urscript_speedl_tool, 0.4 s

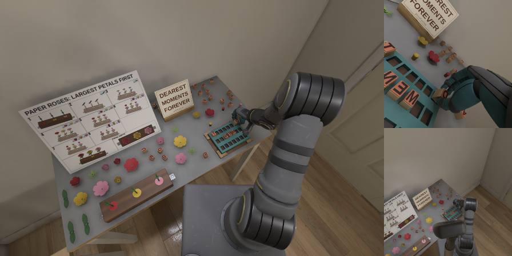R 212 686 483, -4 99 13, -44 -14 89, 15, tips 13 25 104, 20 52 105, 5 53 105. Base. Head 1 57. Camera 739, 0 84 54, 100 0 0

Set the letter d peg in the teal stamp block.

speedl(in_tool([0.001, -0.001, 0.007, 0.19, -0.22, -0.03]), a=5)
rq_move(255)
set_thumb([0.000, 0.000, 0.000])
set_index([0.000, 0.000, 0.000])
set_middle([0.000, 0.000, 0.000])
set_base([0.000, 0.000, 0.000])
set_head([0.00, 0.00])
